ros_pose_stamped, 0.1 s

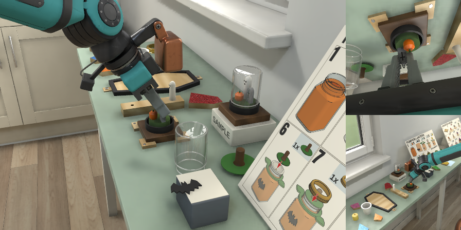R 662 -122 65, 44 -30 -85, 56 83 0, 14. Camera 170 -530 392, 70 54 -47, 61 -79 0
pose: {position: {x: 0.6617, y: -0.1217, z: 0.0654}, orientation: {x: 0.282, y: 0.918, z: -0.084, w: 0.265}}
gripper: {position: 0.0138}

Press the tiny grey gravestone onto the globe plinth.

pose: {position: {x: 0.6617, y: -0.1214, z: 0.0656}, orientation: {x: 0.283, y: 0.918, z: -0.082, w: 0.265}}
gripper: {position: 0.0000}
